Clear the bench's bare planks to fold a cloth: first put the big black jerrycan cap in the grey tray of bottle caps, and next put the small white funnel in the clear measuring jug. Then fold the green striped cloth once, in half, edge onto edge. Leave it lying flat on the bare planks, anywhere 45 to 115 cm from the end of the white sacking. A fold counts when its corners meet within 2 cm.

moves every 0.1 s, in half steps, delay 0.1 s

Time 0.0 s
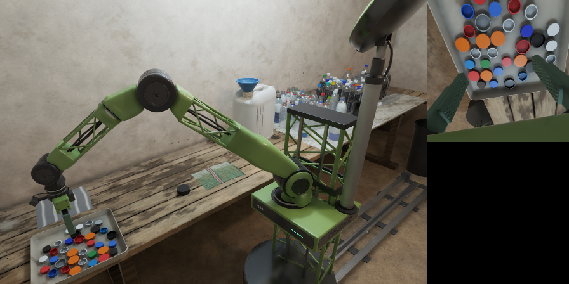C526 R355677446500600500441500581104e451554467

hold
B496500495
B486500482
B473500465
B460500450
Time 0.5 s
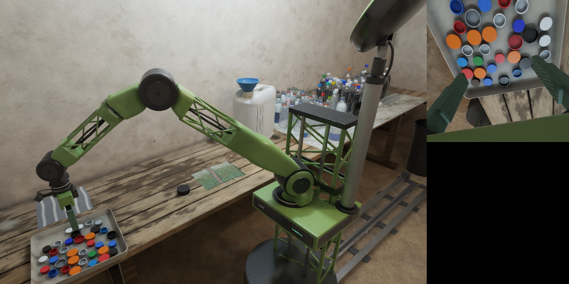C526 R357678461500600500445500584104e454554477

B451498440
B447495434
B448493434
B453491439
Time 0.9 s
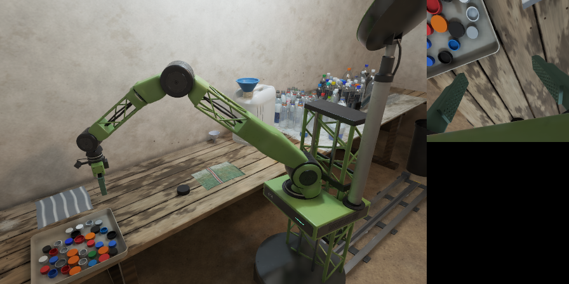C526 R373677528500600500464500593104e469554518

B462491450
B473492464
B487495481
hold
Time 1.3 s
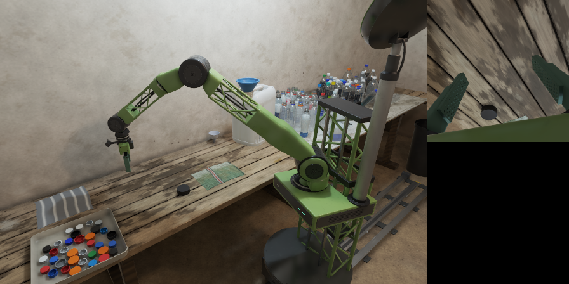C526 R383677557500600500473500596104e480554543

hold
hold
hold
hold
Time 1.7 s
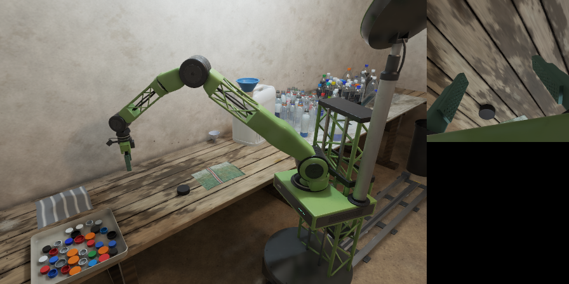C526 R382677556500600500473500596104e480554542

R527508496500500500488
R557516493
R581518491
R590524489
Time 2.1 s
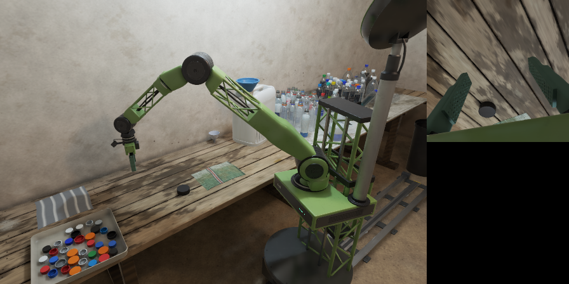C526 R392680555500600500473500596092e485548542

R597524487
R599524486
R601524487
R599526488
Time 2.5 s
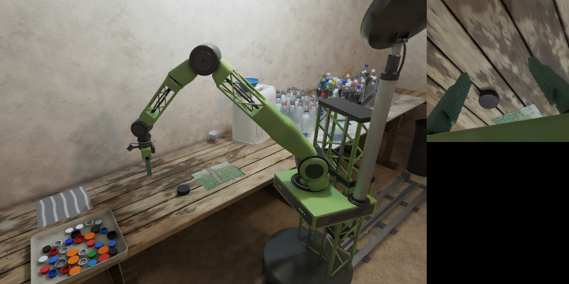C526 R414686552499600500473500596092e494539541

R599526488
R599524488
R599524488
R599526488
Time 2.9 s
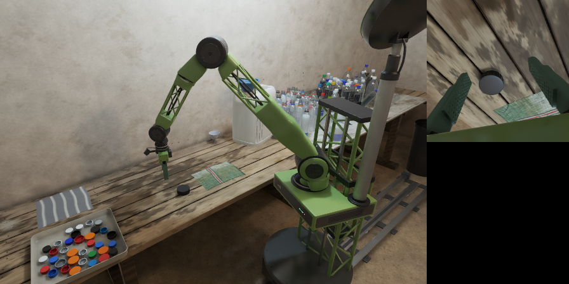C526 R435691550499600500473500596092e500533540

R595524487
R588522489
R570518491
R552514494
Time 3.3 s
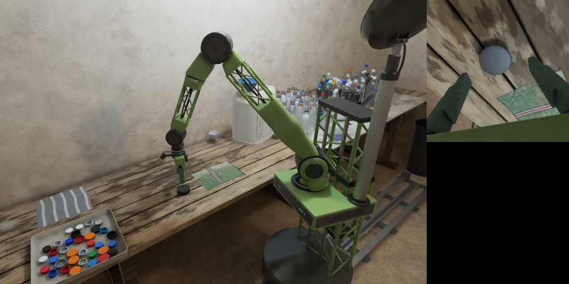C526 R454696547499600500473500596092e505529539

R528508497
hold
R500500500500502500500
R497500501
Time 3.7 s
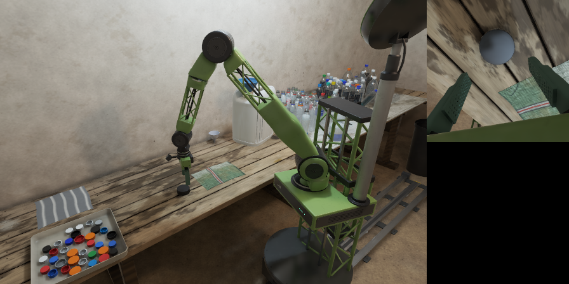C526 R457697546500600500473500596092e506529539

hold
R496504501
R484522499
R473544498501500498500
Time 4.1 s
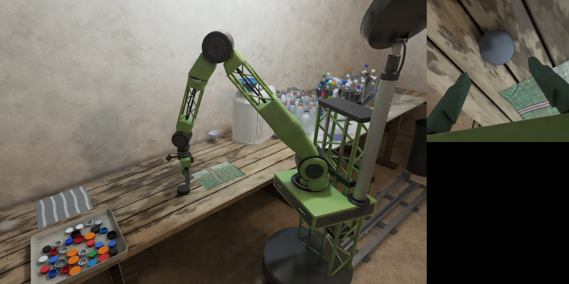C526 R456699546500600500473500596092e504530539

R473560500
R479564500
R490556499
R496542499
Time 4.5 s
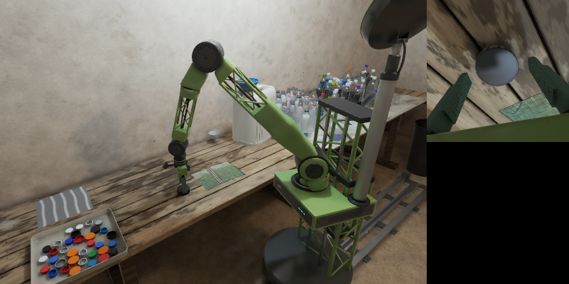C526 R452713546501600500474500596092e492540540

R500522500
hold
hold
R500500500
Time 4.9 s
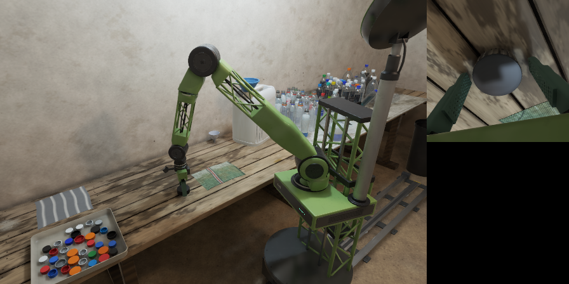C526 R452714546500600500474500596092e490542541

hold
hold
R500500500498500499466
hold
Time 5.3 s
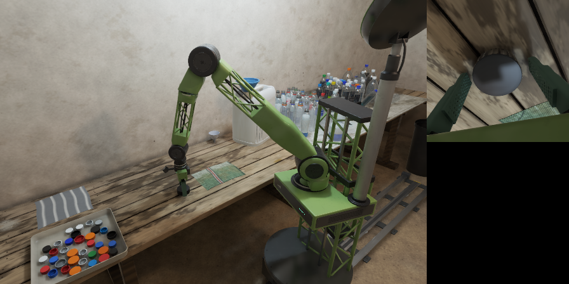C526 R452715546501600500473500596091e490542541

R500500500500500500500
R500500500
hold
hold
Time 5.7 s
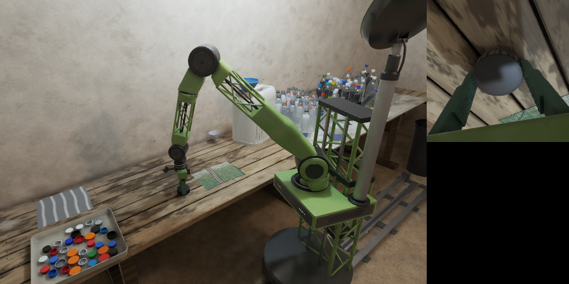C526 R452715546501600500473500596067e490543541

R498484499
R494454500500502500500
R475434505500512500500
R447434508500524500500
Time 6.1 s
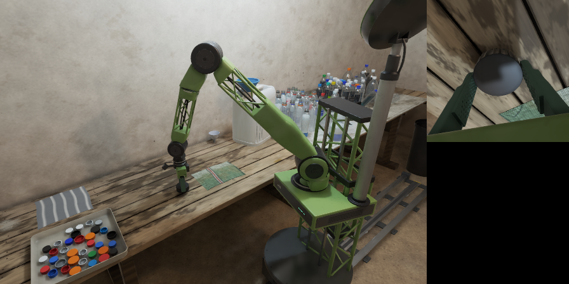C526 R450706547500600500477500597067e496537540

R425446511500532500500
R414458512500536500500
R412468513500538500500
R410472513499538502500
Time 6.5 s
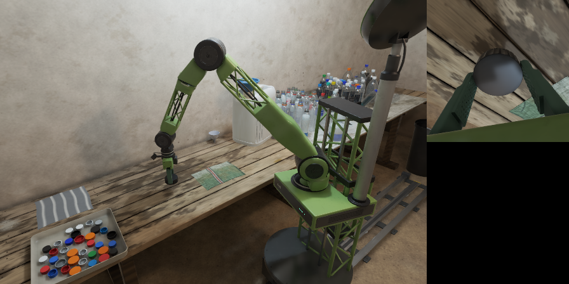C526 R432696549501600500503500600067e496537540

R418474511499534502500
R429476511501530503500
R451484507502520501500
R478494503500508500500
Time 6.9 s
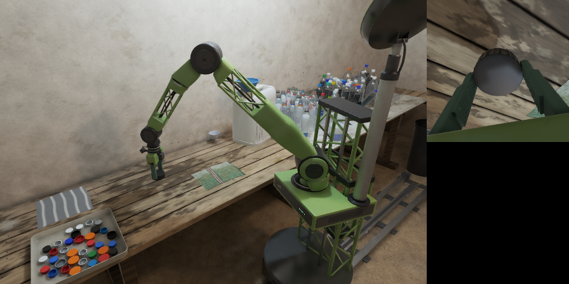C526 R417691551500600500524500597067e492541541

hold
hold
hold
B502501500
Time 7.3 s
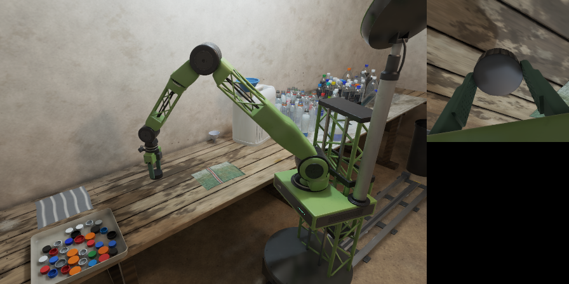C526 R417691551500600500525500597067e492541541

B508503501
B516506502
B524509503
B532512503
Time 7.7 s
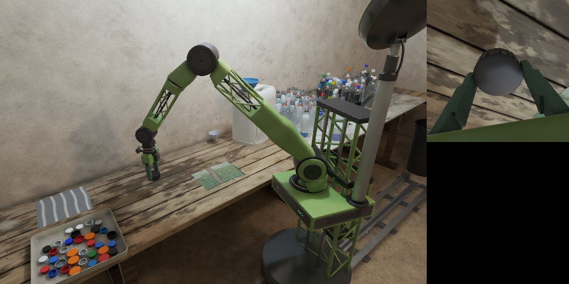C526 R412691546500600500524500597067e487541536

B540514504
B547516504
B552518505
B556520506
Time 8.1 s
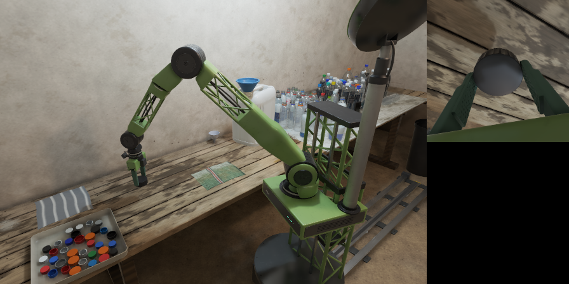C526 R395691532500600500523500597067e470541523

B560521506
B564522506
B566522506
B567522507
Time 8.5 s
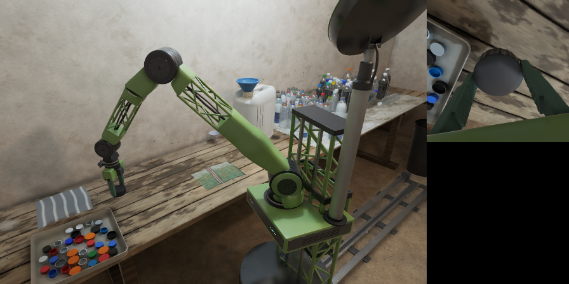C526 R368691508500600500521500598067e446541503

B566522507
B565521507
B563519506
B559518506
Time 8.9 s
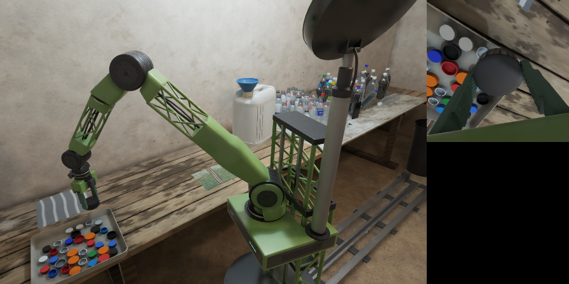C526 R347691489500600500519500598067e422541483

B555517505
B550515505
B543513504
B536510504
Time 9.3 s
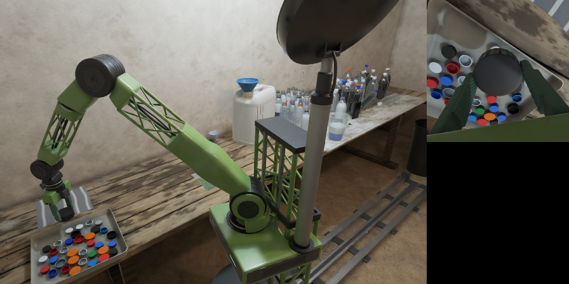C526 R328692473500600500518500598067e404541467

B528508503
B521506502
B512503501
hold
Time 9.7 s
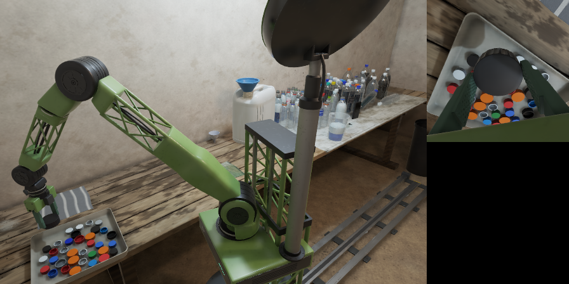C526 R320692466500600500517500599067e395541461

hold
hold
hold
hold
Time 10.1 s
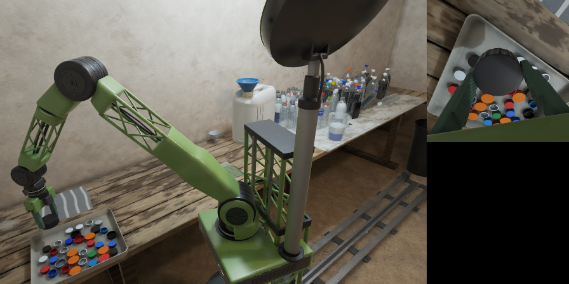C526 R320691466500600500517500599067e396541461

R498504499500512500500
R497510497500524500500
R496514494500532500500
R496512494500536500500
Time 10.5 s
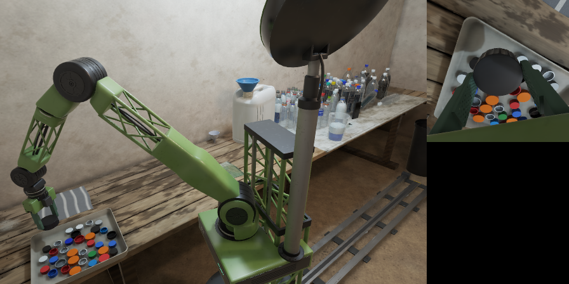C526 R319693465500600500532500595067e394542460

R495512496500536500500
R495514496500536500500
R495518496500536500500
R496518494500536500500
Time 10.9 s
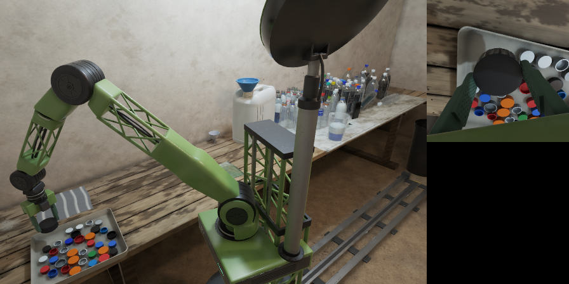C526 R318697464500600500559500581067e392544460

R497520495500536500500
R497522495500536500500
R495526496500534500500
R495530496502532501500
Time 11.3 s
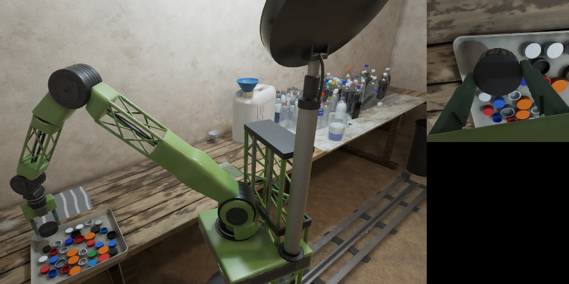C526 R317701463500600500576500565067e389547460

R497536497502526501500
R499536497500518500500
R498522499
hold
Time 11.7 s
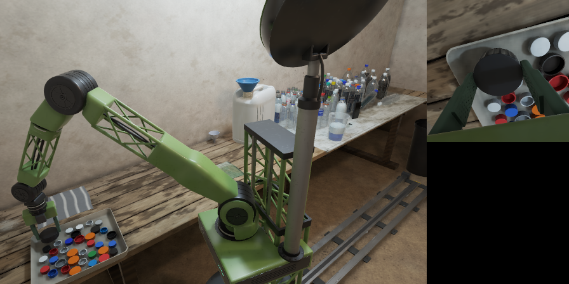C526 R317708463500600500585500553067e386552459

hold
hold
hold
R500506500
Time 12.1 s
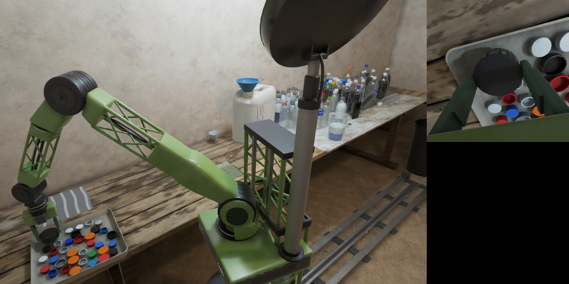C526 R317708463500600500584500554067e386552459

R500510500
R500512500
R502510501
R500512500
